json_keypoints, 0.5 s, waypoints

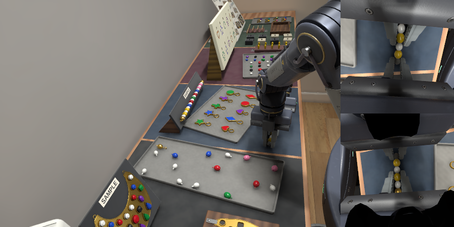R 350 -48 857, -2 57 -82, 100 4 0, 15. L 349 7 854, 0 0 -100, -100 -4 0, 12. Base. Camera 205 719 1440, 49 -69 -53, -85 -50 -14
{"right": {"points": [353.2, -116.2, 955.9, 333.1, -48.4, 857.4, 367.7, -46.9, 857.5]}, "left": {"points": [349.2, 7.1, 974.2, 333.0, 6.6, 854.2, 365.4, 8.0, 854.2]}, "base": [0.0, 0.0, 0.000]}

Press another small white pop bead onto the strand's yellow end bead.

{"right": {"points": [352.9, -116.3, 955.1, 325.2, -48.9, 856.6, 374.7, -46.7, 856.7]}, "left": {"points": [349.5, 7.9, 976.9, 327.7, 7.2, 856.9, 371.1, 9.1, 856.9]}}
